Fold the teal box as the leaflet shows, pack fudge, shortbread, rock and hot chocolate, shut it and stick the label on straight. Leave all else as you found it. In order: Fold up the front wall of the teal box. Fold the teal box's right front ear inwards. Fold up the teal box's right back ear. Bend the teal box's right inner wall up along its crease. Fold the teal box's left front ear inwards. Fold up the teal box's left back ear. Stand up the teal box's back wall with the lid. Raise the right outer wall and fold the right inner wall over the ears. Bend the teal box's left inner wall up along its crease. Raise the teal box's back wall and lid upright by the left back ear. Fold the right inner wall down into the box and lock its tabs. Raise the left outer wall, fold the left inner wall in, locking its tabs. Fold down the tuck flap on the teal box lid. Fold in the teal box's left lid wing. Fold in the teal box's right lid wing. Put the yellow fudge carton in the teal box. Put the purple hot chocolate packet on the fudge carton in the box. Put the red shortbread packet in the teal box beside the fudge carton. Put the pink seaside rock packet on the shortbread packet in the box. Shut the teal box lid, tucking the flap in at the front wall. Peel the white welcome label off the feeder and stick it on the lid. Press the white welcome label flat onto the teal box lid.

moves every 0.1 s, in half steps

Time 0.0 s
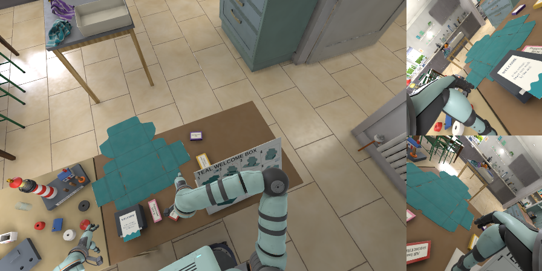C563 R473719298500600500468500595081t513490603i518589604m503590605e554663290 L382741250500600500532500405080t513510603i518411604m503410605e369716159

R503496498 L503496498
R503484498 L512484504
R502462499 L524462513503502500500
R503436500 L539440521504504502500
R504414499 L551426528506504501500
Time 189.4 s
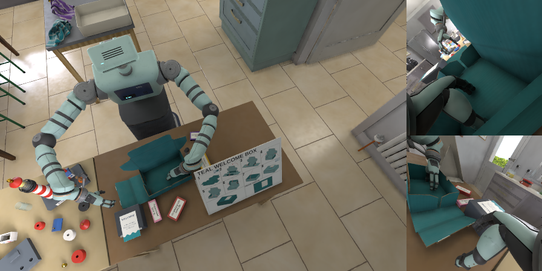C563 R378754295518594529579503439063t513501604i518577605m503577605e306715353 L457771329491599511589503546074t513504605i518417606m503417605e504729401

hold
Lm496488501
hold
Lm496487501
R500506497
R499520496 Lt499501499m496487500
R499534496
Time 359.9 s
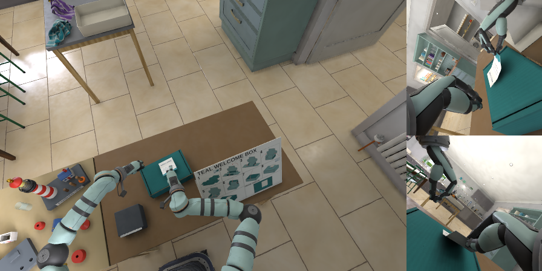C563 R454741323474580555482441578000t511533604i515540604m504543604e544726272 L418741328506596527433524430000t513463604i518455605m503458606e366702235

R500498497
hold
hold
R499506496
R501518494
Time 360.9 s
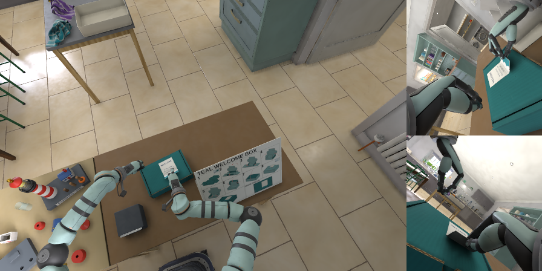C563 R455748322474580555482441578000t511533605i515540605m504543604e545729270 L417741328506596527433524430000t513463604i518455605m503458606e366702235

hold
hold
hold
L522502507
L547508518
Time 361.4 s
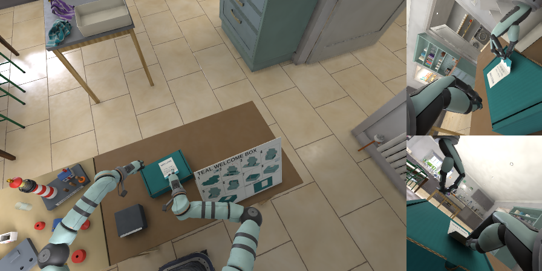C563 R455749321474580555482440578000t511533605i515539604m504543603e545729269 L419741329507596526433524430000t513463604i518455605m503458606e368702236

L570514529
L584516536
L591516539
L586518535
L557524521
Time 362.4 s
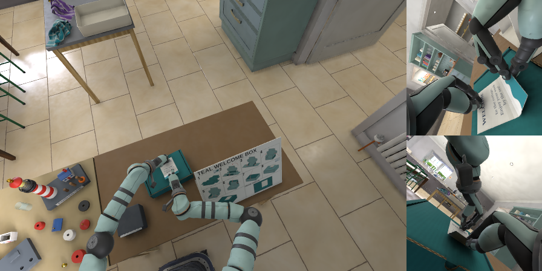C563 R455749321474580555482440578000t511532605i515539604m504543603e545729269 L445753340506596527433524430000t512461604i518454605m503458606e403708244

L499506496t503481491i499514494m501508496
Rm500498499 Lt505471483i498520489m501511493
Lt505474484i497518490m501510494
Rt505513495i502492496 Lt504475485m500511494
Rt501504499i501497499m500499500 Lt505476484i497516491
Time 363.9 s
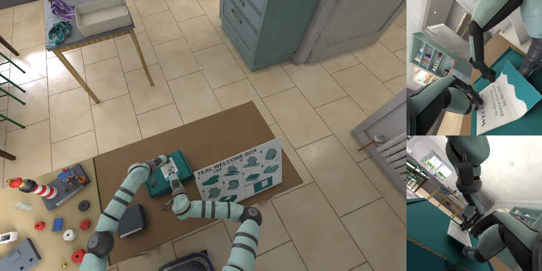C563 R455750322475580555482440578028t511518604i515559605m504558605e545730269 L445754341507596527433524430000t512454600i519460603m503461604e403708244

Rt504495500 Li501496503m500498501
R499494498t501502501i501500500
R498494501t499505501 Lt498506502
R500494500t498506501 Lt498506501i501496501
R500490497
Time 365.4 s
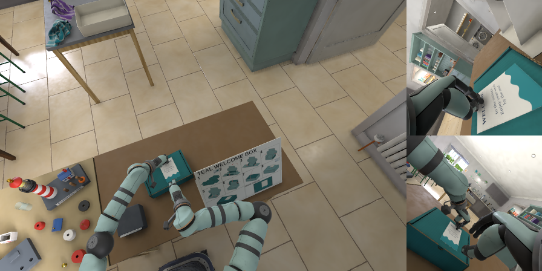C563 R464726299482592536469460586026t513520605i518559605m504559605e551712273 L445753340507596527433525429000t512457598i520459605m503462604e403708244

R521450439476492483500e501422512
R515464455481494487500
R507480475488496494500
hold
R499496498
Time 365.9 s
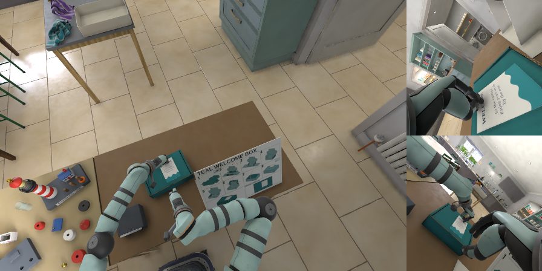C563 R468717286491598519460479589026t513520605i518559605m504559605e551699274 L445753340507596527433525430000t512458597i520459605m503462604e403708244

hold
hold
Lm500497501
hold
R498498501
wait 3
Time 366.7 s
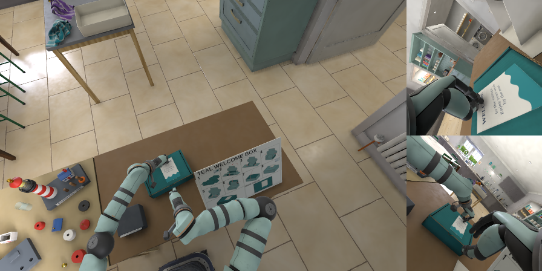C563 R468717286491598519460479589026t513520605i518559605m504559605e551699275 L445753340507596527433524430000t512458597i520459605m503462603e403708244

L497492495
L498482494
L508480480e463488499
L515490462
L510508466500502500500
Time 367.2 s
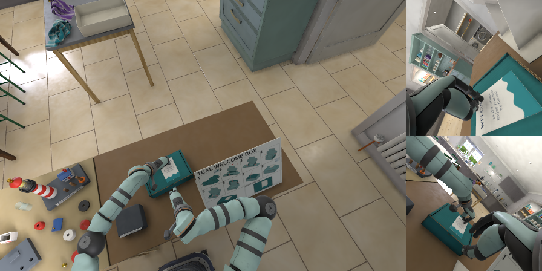C563 R468717287491598519460479589026t513520605i518559605m504559605e551699275 L447752336506596527433524430000t512458597i522454607m503462603e396706244

L502518482t495505502
L500514493i499500500
L499502496
L498492497
L498480494
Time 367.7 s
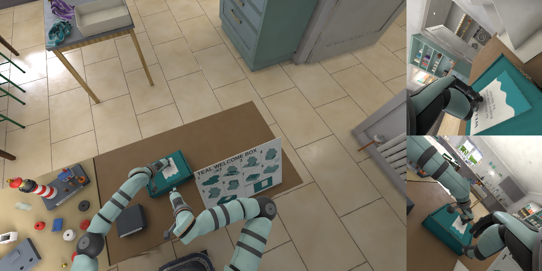C563 R468717287491598519460479589026t513520605i518559605m504559605e551699275 L447753336506596527433524430000t512458597i521454607m503462603e394707244

L508480480i500501499
L518492463
L513508469
L504518485i500499500
L499514496
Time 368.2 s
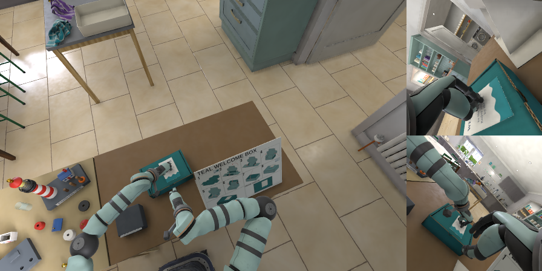C563 R468717286491598519460479589026t513520605i518559605m504559605e551699275 L450754331506596527433524430000t512459598i521457606m503462603e390706243

L498502497
L498490497
L501480494
L508480480e488480501
L515490465
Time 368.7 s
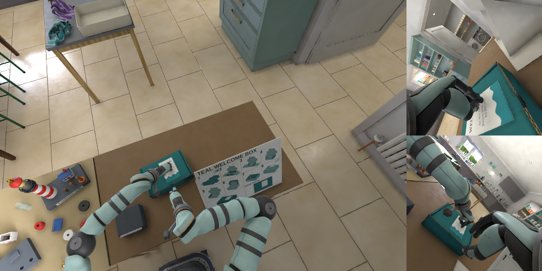C563 R468717287491598519460479589026t513520605i518559605m504559605e551699275 L451751328506596527433524430000t512459598i521456606m503462603e388703243

L512508472
L504520485
L499516496
L499502498
L498490497
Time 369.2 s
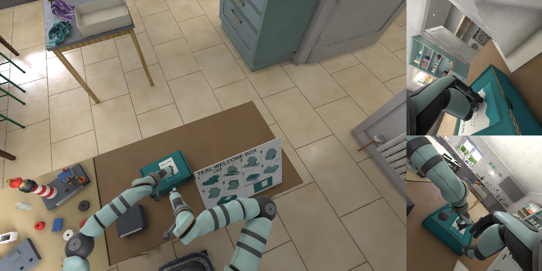C563 R468717286491598519460479589026t513520605i518559605m504559605e551699275 L452754326506596527433524430000t512459598i521456606m503462603e387704243

L501478494i501498500
L509480481
L515492465
L510508473
L504520488
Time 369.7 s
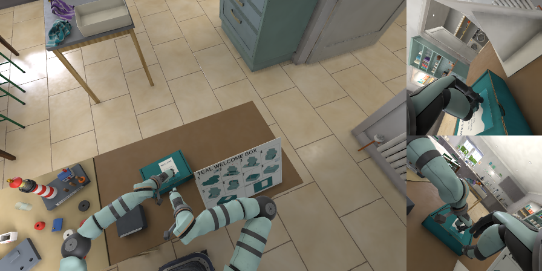C563 R468717286491598519460479589026t513520605i518559605m504559605e551699275 L454753322506596527433524430000t512459598i521456606m503462603e384702243

L499516496
hold
hold
L500482497t495506502i501496501m500495502
L498460497t495516503i501489502m499489502
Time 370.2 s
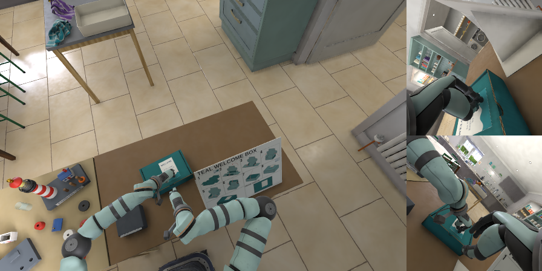C563 R468717287491598519460479589026t513520605i518559605m504559605e551699275 L455752322506596527433524430000t512459598i521455606m503462603e385703243

L488434489500496500500t495525503i502483503m499478503e482456498
L473422475499492498500t495528502i501484501m499476502
L444434452496486498500t499517501i500487500m501485500
L417456431495478496500t501508501i498492499
L403466421495474496500t502502502i498494498
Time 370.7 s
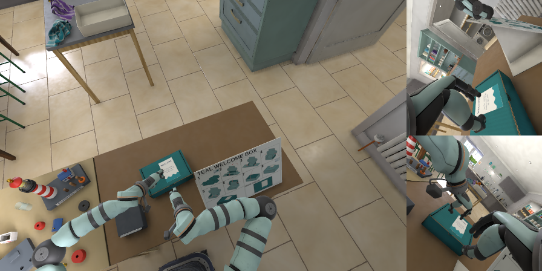C563 R468717287491598519460479589026t513520605i518559605m504559605e551699275 L440736310505596526443524421035t508487601i521440609m503437605e369692237

L400470421492472496500t502500502i498495498
L403472421490472497500
L405470420492472499500t502499501i499499498
L403470421493472497500i499500499e432462421
L403470421492472496500t502499501
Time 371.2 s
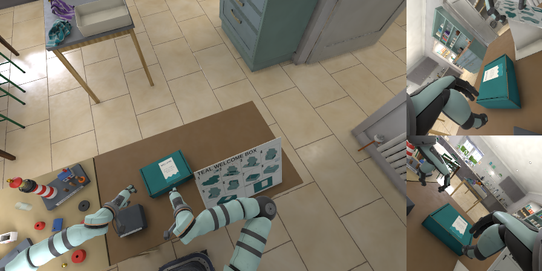C563 R468717287491598519460479589026t513520605i518559605m504559605e551699275 L413729290502598521467521408036t511486603i519437606m504437605e346683218

L403470421492472496500t501499501
L403470421492472499500
L403470421492472499500
L405470425493474497500t501499501
L420474434493478497500t501499500
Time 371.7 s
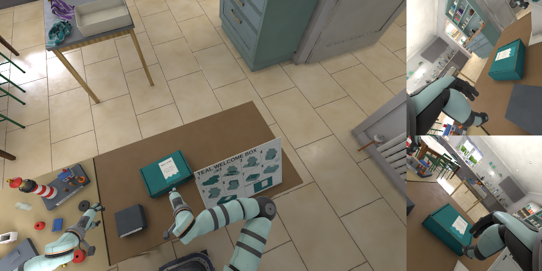C563 R468717286491598519460479589026t513520605i518559605m504559605e551699275 L390722271501599517490517402036t512485604i518437606m504437605e333675189

L436478447493482497500
L464486469
L488494489497496500500
hold
hold
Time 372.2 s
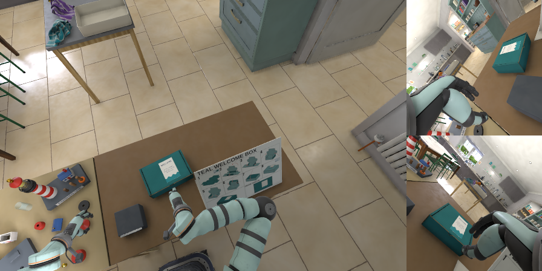C563 R468717287491598519460479589026t513520605i518559605m504559605e551699275 L381719264501599514498514401035t512484604i518437606m504437605e332673178

L502498499
hold
hold
hold
hold
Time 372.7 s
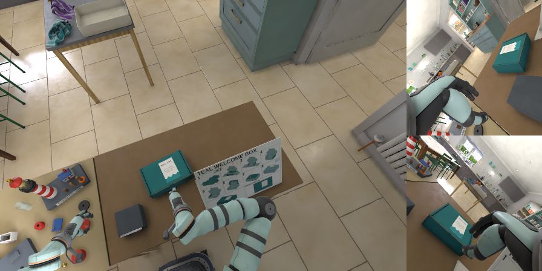C563 R468717286491598519460479589026t513520605i518559605m504559605e551699275 L381720264501599514498514401035t512484604i518437606m504437605e332673178

hold
hold
hold
hold
hold
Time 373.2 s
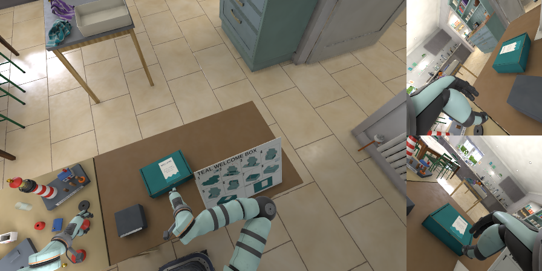C563 R468717286491598519460479589026t513520605i518559605m504559605e551699275 L381720264501599514498514401035t512484604i518437606m504437605e332673178

done
